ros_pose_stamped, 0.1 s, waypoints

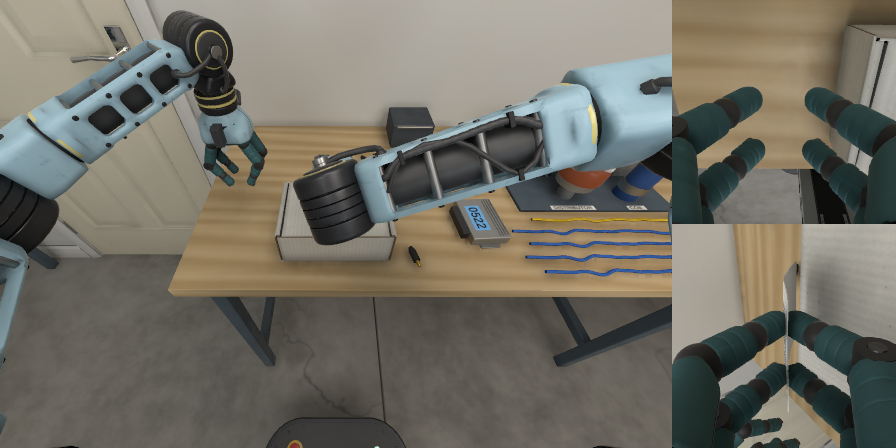R 500 2 177, 82 0 -58, -58 0 -82, 0, tips 19 -4 131, 19 7 131, -19 7 130, -19 -4 131. L 552 185 148, 0 0 -100, 0 -100 0, 24, tips 18 20 131, 19 -20 131, -19 -20 131, -19 20 131. Base. Head 0 50. Camera 131 2 497, 64 0 -77, 0 -100 0
right_pose: {position: {x: 0.4995, y: 0.0020, z: 0.1769}, orientation: {x: -0.628, y: 0.628, z: -0.324, w: 0.325}}
right_gripper: {position: 0.0000}
right_thumb: {thumb_x: 0.0186, thumb_y: -0.0044, thumb_z: 0.1311}
right_index: {index_x: 0.0186, index_y: 0.0067, index_z: 0.1311}
right_middle: {middle_x: -0.0186, middle_y: 0.0073, middle_z: 0.1300}
right_ring: {ring_x: -0.0186, ring_y: -0.0043, ring_z: 0.1308}
left_pose: {position: {x: 0.5520, y: 0.1849, z: 0.1477}, orientation: {x: 1.000, y: 0.001, z: -0.001, w: 0.002}}
left_gripper: {position: 0.0237}
left_thumb: {thumb_x: 0.0183, thumb_y: 0.0196, thumb_z: 0.1314}
left_index: {index_x: 0.0186, index_y: -0.0203, index_z: 0.1308}
left_middle: {middle_x: -0.0186, middle_y: -0.0201, middle_z: 0.1311}
left_ring: {ring_x: -0.0186, ring_y: 0.0201, ring_z: 0.1310}
base: {forward: 0.0000, left: 0.0000, turn_left: 0.000}
head: {pan: 0.000, tilt: 0.872}

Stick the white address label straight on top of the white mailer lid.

right_pose: {position: {x: 0.4984, y: 0.0018, z: 0.1638}, orientation: {x: -0.627, y: 0.628, z: -0.326, w: 0.327}}
right_thumb: {thumb_x: 0.0186, thumb_y: 0.0076, thumb_z: 0.1254}
right_index: {index_x: 0.0186, index_y: -0.0100, index_z: 0.1227}
right_middle: {middle_x: -0.0186, middle_y: -0.0058, middle_z: 0.1234}
right_ring: {ring_x: -0.0186, ring_y: 0.0110, ring_z: 0.1225}
left_pose: {position: {x: 0.5521, y: 0.1566, z: 0.1447}, orientation: {x: 1.000, y: 0.001, z: -0.001, w: 0.001}}
left_gripper: {position: 0.0231}
left_thumb: {thumb_x: 0.0183, thumb_y: 0.0197, thumb_z: 0.1314}
left_index: {index_x: 0.0186, index_y: -0.0204, index_z: 0.1308}
left_middle: {middle_x: -0.0186, middle_y: -0.0207, middle_z: 0.1311}
left_ring: {ring_x: -0.0186, ring_y: 0.0202, ring_z: 0.1309}
